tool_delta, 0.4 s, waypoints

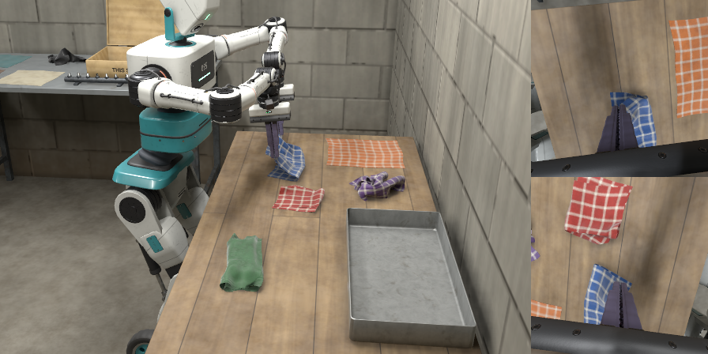R 31 785 1943, 12 99 -1, -99 12 10, 2. L 51 785 2152, 11 99 -1, 99 -11 -10, 2. Base. Camera 876, 0 41 91, 100 0 0

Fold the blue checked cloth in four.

R516494444506500500498 L504506445493500500498 B500500500
